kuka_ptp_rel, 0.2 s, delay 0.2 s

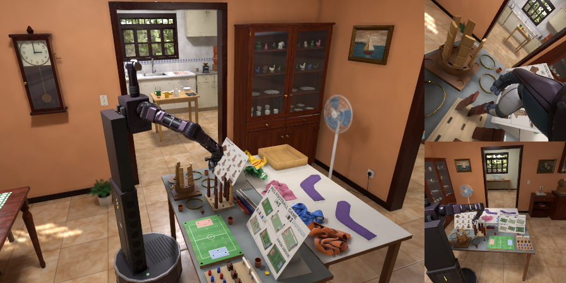R joints 66 66 -111 77 -38 40 82, 407 -326 226, -3 -1 -100, 32 95 -2, 27, tips 13 19 104, 20 59 105, 5 59 105, -9 34 56, -18 33 50. Torso joints 926. Base. Camera -534 -1723 1127, 52 77 -38, 82 -57 -2

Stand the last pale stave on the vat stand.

PTP_REL {A1 -1.16, A2 1.31, A3 -0.73, A4 -0.31, A5 3.86, A6 -9.99, A7 8.54}
GRIP(26.7)
